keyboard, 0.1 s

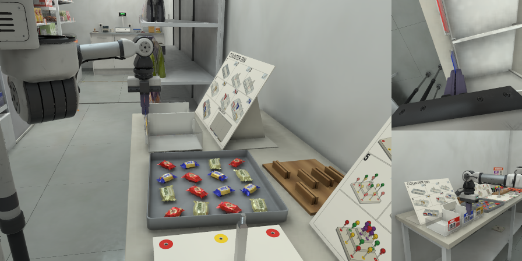R -175 318 1060, 0 100 0, 98 0 18, 1. Base. Camera 1247, 1 35 94, 100 -2 0

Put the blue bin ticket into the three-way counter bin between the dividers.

> z40
